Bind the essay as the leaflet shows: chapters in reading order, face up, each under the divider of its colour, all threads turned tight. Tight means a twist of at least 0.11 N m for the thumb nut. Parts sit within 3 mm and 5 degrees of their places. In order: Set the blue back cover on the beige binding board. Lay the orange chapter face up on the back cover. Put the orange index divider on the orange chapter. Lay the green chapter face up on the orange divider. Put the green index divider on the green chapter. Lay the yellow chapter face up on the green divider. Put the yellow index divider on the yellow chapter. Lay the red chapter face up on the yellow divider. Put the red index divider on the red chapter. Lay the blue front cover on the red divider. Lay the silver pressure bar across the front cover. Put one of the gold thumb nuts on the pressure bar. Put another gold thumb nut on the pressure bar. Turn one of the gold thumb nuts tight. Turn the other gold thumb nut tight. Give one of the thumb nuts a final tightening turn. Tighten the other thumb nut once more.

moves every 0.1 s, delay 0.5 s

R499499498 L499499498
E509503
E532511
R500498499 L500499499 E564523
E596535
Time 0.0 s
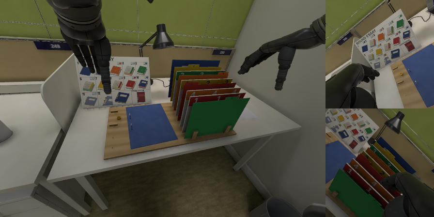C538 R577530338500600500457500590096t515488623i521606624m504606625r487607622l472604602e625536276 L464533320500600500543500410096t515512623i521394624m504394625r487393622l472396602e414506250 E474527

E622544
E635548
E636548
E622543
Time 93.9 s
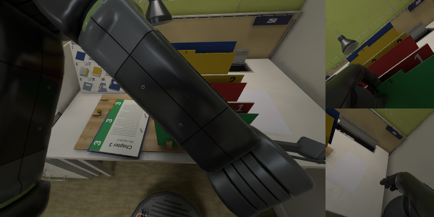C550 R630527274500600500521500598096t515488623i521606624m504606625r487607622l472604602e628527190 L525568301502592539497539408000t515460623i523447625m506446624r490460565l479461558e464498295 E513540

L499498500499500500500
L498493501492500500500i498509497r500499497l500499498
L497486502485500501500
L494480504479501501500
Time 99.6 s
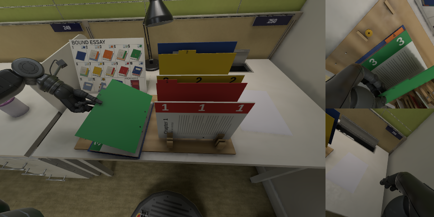C550 R631527274500600500521500598096t515488623i521606624m504606625r487607622l472604602e628528190 L430586331597520488520402500000t514460624i523449624m505447624r490457556l478458551e365549261 E513540

L500501501500502503500
L500500501499503502500
L500499501498504501500
L500499500498504500500
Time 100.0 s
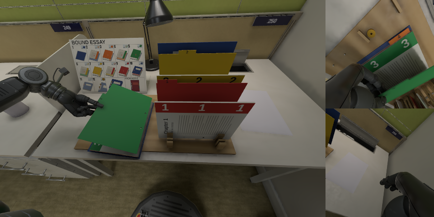C550 R631527274500600500521500598096t515488623i521606624m504606625r487607622l472604602e629528190 L429591331598515490516401503000t514460624i523449624m505447624r490457556l478458551e365550260 E513540

L499499500
L499499500500500500500
L499499499501498500500
L499499499502495500500
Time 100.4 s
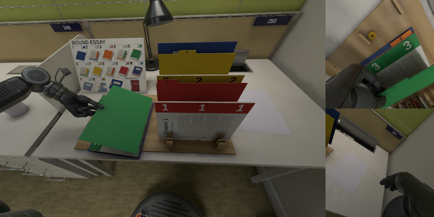C550 R631527274500600500521500598096t515488623i521606624m504606625r487607622l472604602e628528190 L428592331597520487520402504000t514460624i523449624m505447624r490457556l478458551e366550263 E513540

L498498499503494500500
L499498499503495500500
L498500499501497501500
L496503500500499502500
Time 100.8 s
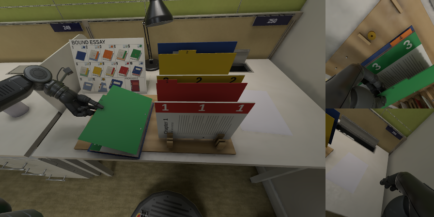C550 R631527274500600500521500598096t515488623i521606624m504606625r487607622l472604602e628528190 L428592331597519485520402504000t514460624i523449624m505447624r490457556l478458551e366550263 E513540

L496505501499502502500
L496507501499503501500
L497510501500503501500
L497513501500501502500
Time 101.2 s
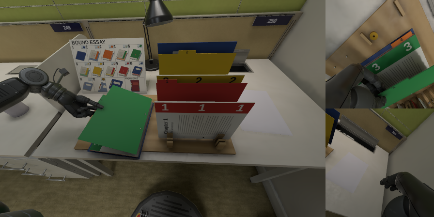C550 R631527274500600500521500598096t515488623i521606624m504606625r487607622l472604602e628528190 L428592331598520492520402502000t514460624i523448624m505447624r490457556l478458551e365550259 E513540

L497515500500500503500
L498516500
L499510500
hold
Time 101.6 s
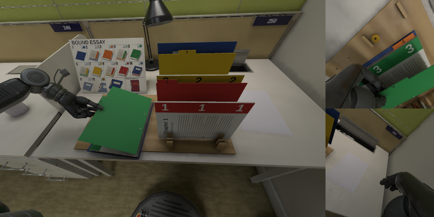C550 R631527274500600500521500598096t515488623i521606624m504606625r487607622l472604602e628528190 L427596331597523489523403502000t514460624i523448624m505447624r490457556l478458551e366550261 E513540

hold
hold
hold
L499503500501500504500
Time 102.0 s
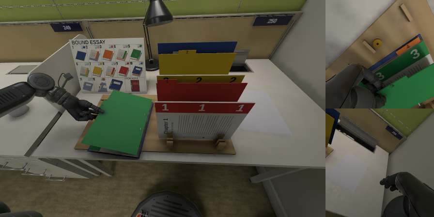C550 R631527274500600500521500598096t515488623i521606624m504606625r487607622l472604602e628528190 L426602331596525489526403503000t514459623i523448624m505447624r490457556l478458551e366551262 E513540

L499507501501500507500
L500509501502499510500t501482493m500507497
L500511500502500511500
L500510500502500511500
L500508500501500509500t501487495i499506498m500506497
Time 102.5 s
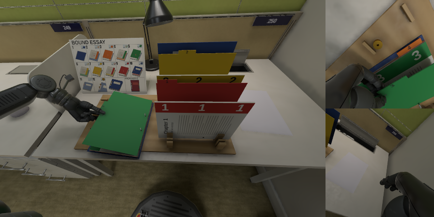C550 R631527274500600500521500598096t515488623i521606624m504606625r487607622l472604602e628528190 L426602331596526489526404502000t514459623i523448624m505447624r490457556l478458551e366551262 E513540

L500503500501500506500t500496499i499502499m500502499
L499499500t500501500i500500499m500500499
L498497500t500501500i500499500m500499500
L497498500t500502500i500499500m500499500
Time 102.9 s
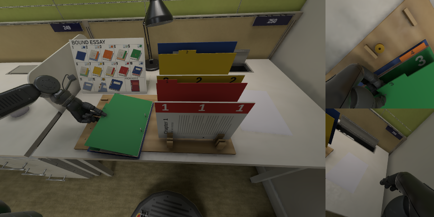C550 R631527274500600500521500598096t515488623i521606624m504606625r487607622l472604602e628528190 L425607332591540490540408500000t514459623i524448625m506447624r490457556l478458551e366550263 E513540

L496498500t500502500i500498500m500498500
L495498501t500503500i500497500m499497500
L492499501i500498500
L490500501
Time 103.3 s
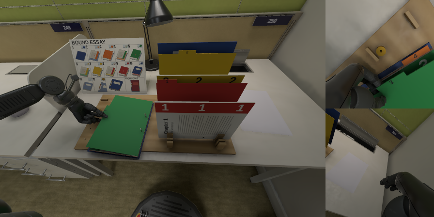C550 R631527274500600500521500598096t515488623i521606624m504606625r487607622l472604602e628528190 L425608332588547491547412499000t514461624i524446625m506445625r490457556l478458551e366550263 E513540

L488500501
L487499502m500501500
L485498502
L486498502
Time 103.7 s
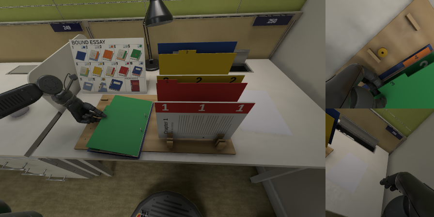C550 R631527274500600500521500598096t515488623i521606624m504606625r487607622l472604602e628528190 L423608332588546491547412499006t514463624i524443625m505442625r490457556l478458551e366550262 E513540

L491499501i500499500m501500500r500501501l500501501
Lt501501500i500498500m501499500r500500503
Lt501502500m501498500r500501504l500501504
L500499500r500501503
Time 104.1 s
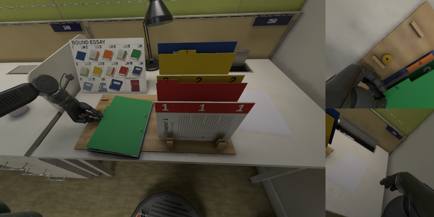C550 R631527274500600500521500598096t515488623i521606624m504606625r487607622l472604602e629528190 L418608333588546490547412499006t514464624i524443625m505442625r490457556l478458551e366550261 E513540

L500497500t501503500i500498500m500497500r500503504l501501506
L498486501r500502504l500500503
L498474501501501501500t500503500i500497500m500498500l500500503
L502465502504504505500t500502501r500500502l500500502
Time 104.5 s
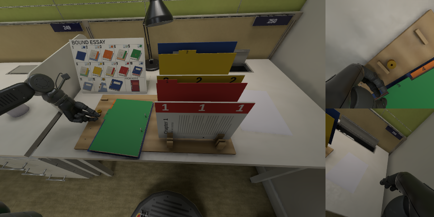C550 R631527274500600500521500598096t515488623i521606624m504606625r487607622l472604602e629528190 L415608333588546491547411499008t514464624i524442625m506442625r490457558l478459552e366550261 E513540

L510461502507507509500r500500502
L521461503510510514500
L529464504513513518500l501501501
L534467504515515520500
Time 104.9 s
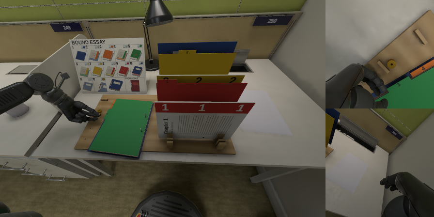C550 R631527274500600500521500598096t515488623i521606624m504606625r487607622l472604602e629528190 L414604333588547491547412499013t515467624i524439625m506439625r490460563l478460557e366550261 E513540

L535469503516515521500
L536469503516515521500
L536468503516516521500e519479532
L536469502516516521500e523477532
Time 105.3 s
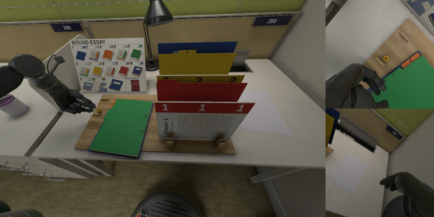C550 R631527274500600500521500598096t515488623i521606624m504606625r487607622l472604602e629528190 L420589335578562487560422483016t515469625i524438625m506438625r490460565l478460559e367548265 E513540

L535470502516515521500e526475530
L535471502516515521500
L536470502516516521500
L536470501516516521500e533464521
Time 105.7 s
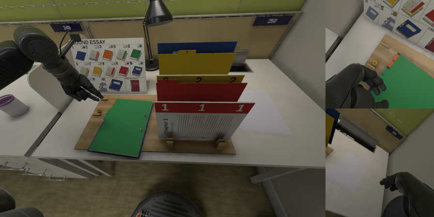C550 R631527274500600500521500598096t515488623i521606624m504606625r487607622l472604602e628528190 L435575337547588491573455448016t515469625i524438625m506438625r490460566l479461560e373541277 E513540

L535471500516515521500e535453512
L536471500515516520500e538447504
L537474500514516519500e539450499
L542480499509516514500e539462501
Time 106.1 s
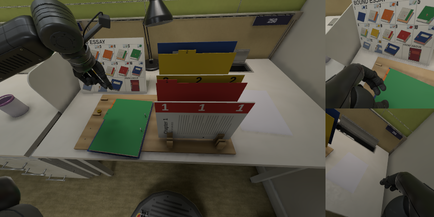C550 R631527274500600500521500598096t515488623i521606624m504606625r487607622l472604602e628527190 L447564338520598504568489428016t515469625i524438625m506438625r490460566l479461560e386530290 E513540

L550486499504516509500e540476507
L558492499497517503500e541487512
L565497498492517499500e541494514
L567499497489517497500e542498514
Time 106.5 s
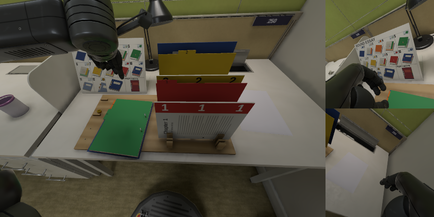C550 R631527274500600500521500598096t515488623i521606624m504606625r487607622l472604602e628528190 L462552339493597524548525416016t515469625i524438625m506438625r490460566l479461560e401510293 E513540

L568501497489517496500e543502514
L566502497490515496500e544505513
L560506497491512496500i500499500m500499500e543508511
L548509498494508497500e537507507
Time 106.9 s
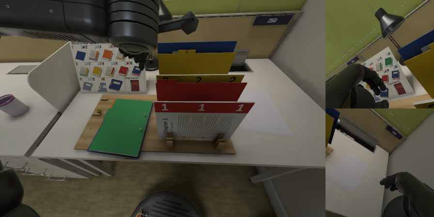C550 R631527274500600500521500598096t515488623i521606624m504606625r487607622l472604602e628527190 L489546339490596528520529406016t515469625i524438625m506438625r490460566l479461560e419502297 E513540

L535509498497504498500
L517506498
L505501498500501499500
hold
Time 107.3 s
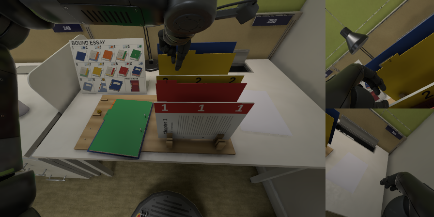C550 R631527274500600500521500598096t515488623i521606624m504606625r487607622l472604602e628528190 L514548338497599516502516401016t515469625i524438625m506438625r490460566l479461560e438504303 E513540

L498499500500500499500
Li500501500
L499503499
L499507498
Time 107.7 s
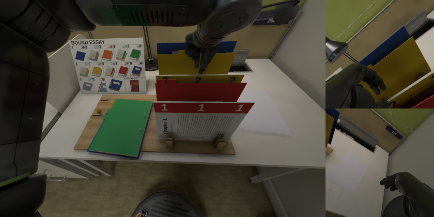C550 R630527274500600500521500598096t515488623i521606624m504606625r487607622l472604602e627527190 L527551337500599512496512401017t515469625i524437625m506437625r490460566l479461560e446505304 E513540

L498511498
L498513499t500499499i500501500m500501500
L498514499
L499513498t500497500m500502501
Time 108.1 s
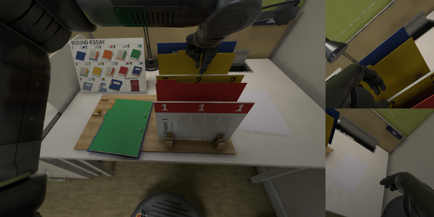C550 R631527274500600500521500598096t515488623i521606624m504606625r487607622l472604602e628527190 L527551337500599512496512401017t515469625i524437625m506437625r490460566l479461560e446505304 E513540

L499511497t500498500m501500500
L499509496t501492498i499503499m500503499r500499499l500500499
Lt500500499i500501500m500501500r500499501l500499500
L498500498t500494499i499502500m500504499r500499500l500500499
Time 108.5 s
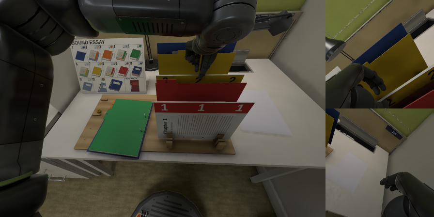C550 R631527274500600500521500598096t515488623i521606624m504606625r487607622l472604602e628527190 L527557337501599512496512401015t515468624i524438625m506438625r490460566l479461560e446508306 E513540

Lt501489497i499504499m500506498r500500497l500500497
Lt500500501i500503500m500504500r500500501l500501500
Lt499506502i501502501m500498501r500500501l500500501
Lt500501500i500499500m499500500
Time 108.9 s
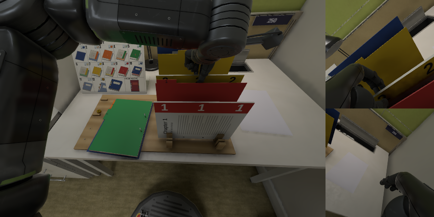C550 R631527274500600500521500598096t515488623i521606624m504606625r487607622l472604602e628527190 L527561336500599512496512401008t516463623i523440624m506440625r490460565l479461559e446509306 E513540

Lt501489497i499504499m499505498r500500498l500499499
Lt502481493i499507497m499509496r500500497l501500497
Li499508497m500509496l501499497
Lr500500497
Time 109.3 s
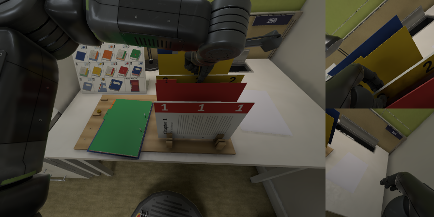C550 R631527274500600500521500598096t515488623i521606624m504606625r487607622l472604602e628527190 L527561336500599512496512401005t515463624i523443625m506443625r490460566l479461559e446509306 E513540

Lr500500497l500500498
Ll500500498
Lr500500497l500500498
hold
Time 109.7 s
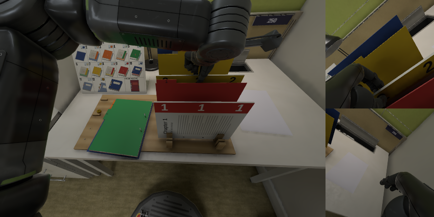C550 R631527274500600500521500598096t515488623i521606624m504606625r487607622l472604602e628527190 L527561336500599512496512401000t516459623i523444624m506444624r490460563l479460556e446509306 E513540

Lr500499497l500499498
hold
hold
L498498499r499499499l500499498
hold
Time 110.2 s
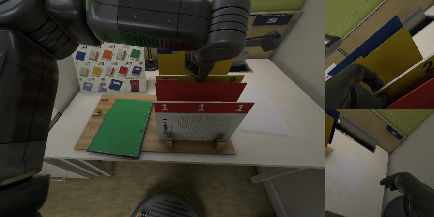C550 R631527274500600500521500598096t515488623i521606624m504606625r487607622l472604602e628527190 L527561336500599512496512401000t516459623i523444624m506444624r491459558l479460553e446509306 E513540

hold
Lr500499499
L498497499
L496487499497500500500
L492476500493500500500e493491495
L482467502492500500500
L471465502493500500500
L456472503496500500500
L443481504498500500500
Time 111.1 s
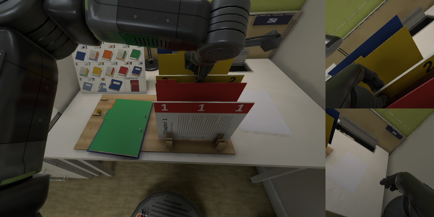C550 R631527274500600500521500598096t515488623i521606624m504606625r487607622l472604602e628527190 L526560335500600510496510401000t516459623i523444624m506444624r490457556l478458551e445509306 E513540

L434490504e441505489
L429495503e437509484
L427498503e436516481
L427498503e439520477
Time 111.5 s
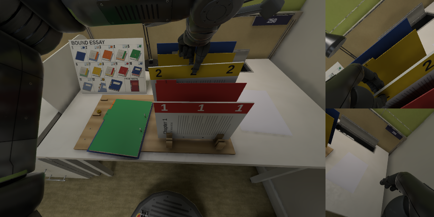C550 R630527274500600500521500598096t515488623i521606624m504606625r487607622l472604602e627528190 L514547336500600500496500400000t516459623i523444624m506444624r490457556l478458551e434506304 E513540

L428498503e444523474
L430498503e450525472
L436499502498497499500e458524472
L446500501495493497500e470519477
